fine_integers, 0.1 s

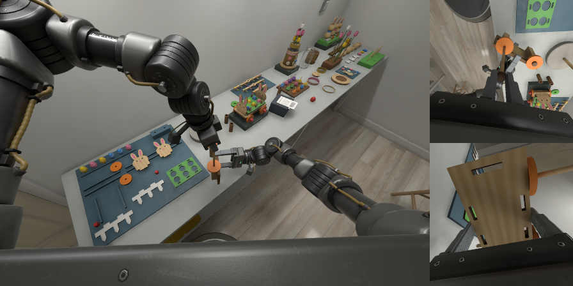R 488 -21 118, -8 100 0, -1 0 100, 99. L 428 -7 320, 6 -24 -97, 95 31 -2, 17. Base. Camera 124 -3 750, 59 -2 -81, -3 -100 0
48799,-2068,11814,1014,-21805,-21885,9944,42751,-707,31969,17187,23846,-2409,1664,0,0,0

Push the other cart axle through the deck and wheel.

48793,-2049,11863,1016,-21789,-21902,8946,42770,-715,31354,17180,23838,-2410,873,-7,0,1
